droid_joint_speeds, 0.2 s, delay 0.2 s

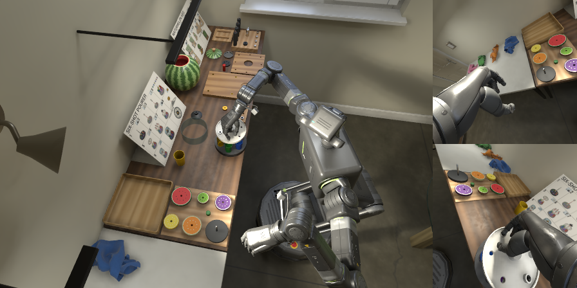R joints 92 76 -62 129 90 -68 37, 420 -221 146, -6 20 -98, 93 37 2, 11, tips 15 28 125, 15 64 125, 7 43 74, -10 41 66, -21 39 60. L joints 126 70 -67 107 90 -103 36, 433 351 319, 0 0 -100, -100 0 0, 33, tips 15 -13 125, 15 -80 126, 6 -43 74, -10 -41 66, -22 -39 59. Torso joints 175. Base. Camera 567 596 1314, -5 -55 -83, -99 13 -3

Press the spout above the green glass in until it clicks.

[0.06, -0.05, 0.05, -0.03, 0.06, -0.09, 0.02, 0.86, 0.000, 0.000, 0.000, 0.000, 0.000, 0.000, 0.000, 0.000, 0.000, 0.000, 0.000, 0.000, 0.000, 0.000, 0.000, 0.00, 0.01, 0.00, 0.00, 0.00, 0.00, 0.00, 0.65, 0.000, 0.000, 0.000, 0.000, 0.000, 0.000, 0.000, 0.000, 0.000, 0.000, 0.000, 0.000, 0.000, 0.000, 0.000, 0.001, 0.000, 0.000, 0.00]
